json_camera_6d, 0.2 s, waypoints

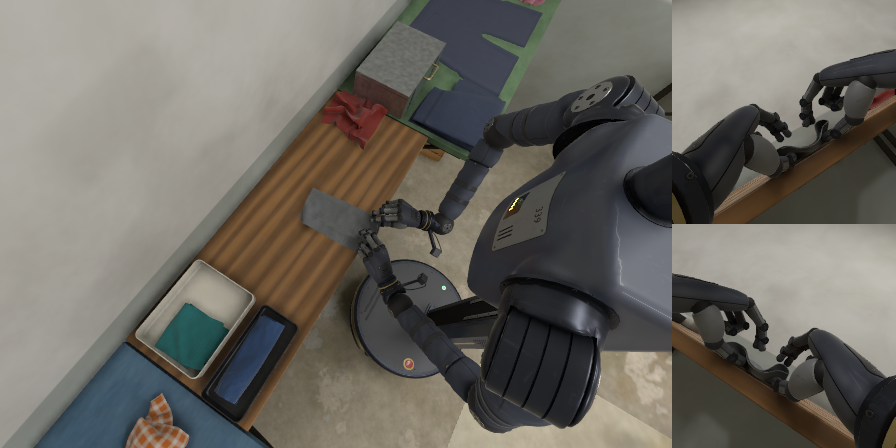R 121 -11 927, -95 8 31, -32 -37 -87, 25, tips 15 27 124, 24 67 125, 6 67 125, -10 40 66, -22 39 59. L 86 41 904, -49 -60 63, 13 66 74, 25, tips 15 -28 124, 24 -67 125, 6 -68 125, -10 -40 66, -21 -39 59. Base. Camera 876, 7 -38 -92
{"right": {"position": [0.121, -0.011, 0.927], "rotation": [-0.047, 0.924, -0.380, -0.318, -0.374, -0.871], "gripper": 0.025, "thumb": [0.015, 0.027, 0.124], "index": [0.024, 0.067, 0.125], "middle": [0.006, 0.067, 0.125], "ring": [-0.010, 0.040, 0.066], "little": [-0.022, 0.039, 0.059]}, "left": {"position": [0.086, 0.041, 0.904], "rotation": [0.860, -0.448, 0.243, 0.134, 0.658, 0.741], "gripper": 0.025, "thumb": [0.015, -0.028, 0.124], "index": [0.024, -0.067, 0.125], "middle": [0.006, -0.068, 0.125], "ring": [-0.010, -0.040, 0.066], "little": [-0.021, -0.039, 0.059]}, "base": [0.000, 0.000, 0.000]}

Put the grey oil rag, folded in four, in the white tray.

{"right": {"position": [0.121, -0.010, 0.929], "rotation": [-0.047, 0.923, -0.381, -0.405, -0.366, -0.838], "gripper": 0.020, "thumb": [0.015, 0.032, 0.123], "index": [0.024, 0.064, 0.125], "middle": [0.006, 0.064, 0.125], "ring": [-0.010, 0.039, 0.066], "little": [-0.021, 0.039, 0.060]}, "left": {"position": [0.086, 0.042, 0.906], "rotation": [0.860, -0.449, 0.242, 0.179, 0.710, 0.681], "gripper": 0.019, "thumb": [0.016, -0.034, 0.123], "index": [0.023, -0.064, 0.125], "middle": [0.006, -0.066, 0.125], "ring": [-0.010, -0.040, 0.065], "little": [-0.021, -0.039, 0.058]}, "base": [0.000, 0.000, 0.000]}
